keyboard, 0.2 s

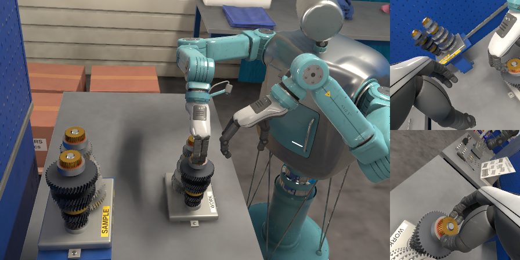R 74 672 866, 0 100 0, 2 0 -100, 34, tips 15 22 124, 21 73 125, 4 69 126. L 165 552 747, 0 100 0, 95 0 30, 70, tips 15 -4 124, 21 -89 125, 4 -89 125. Base. Camera 879, 5 57 82, 100 -10 0

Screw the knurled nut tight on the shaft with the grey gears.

R> e7 x17 thumb 2 14 -3 index -1 -9 -2 middle 0 -4 -2 L> x1
